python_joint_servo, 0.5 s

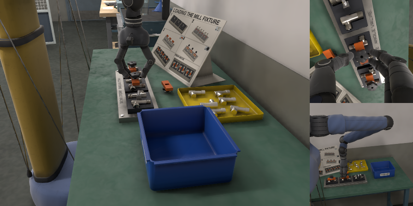R joints 80 62 -118 133 -65 -28 -11, 428 -327 91, 0 1 -100, -98 22 1, 43, tips 0 -34 176, 15 32 178, -15 33 178. Torso joints 933. Base. Camera 485 -1255 456, 2 88 -47, 100 -2 0
arm.servo_j([1.395, 1.077, -2.055, 2.323, -1.129, -0.485, -0.198])
arm.gripper.move(0.043)
arm.move_thumb(0.000, -0.034, 0.176)
arm.move_index(0.015, 0.032, 0.178)
arm.move_middle(-0.015, 0.033, 0.178)
torso.move(0.933)
base.move(0.000, 0.000, 0.000)

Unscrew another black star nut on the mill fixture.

arm.servo_j([1.376, 1.078, -2.028, 2.324, -1.146, -0.488, 0.761])
arm.move_thumb(0.000, -0.033, 0.177)
arm.move_index(0.015, 0.031, 0.178)
arm.move_middle(-0.015, 0.032, 0.178)
